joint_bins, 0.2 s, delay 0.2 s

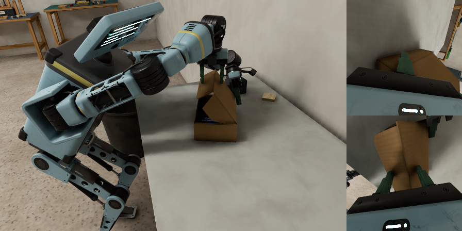R joints 146 -1 -84 52 103 -107 -33, 585 12 996, -1 0 -100, 100 -1 -1, 62. L joints 124 27 -84 60 123 -62 19, 701 77 867, 14 -73 -67, -17 -68 71, 0. Torso joints 256. Base. Camera 597 -923 1396, -16 84 -51, 99 15 -7

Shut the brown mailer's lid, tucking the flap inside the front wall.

125 125 127 122 127 128 126 144 128 128 128 128 128 128 128 1 128 128 128 128
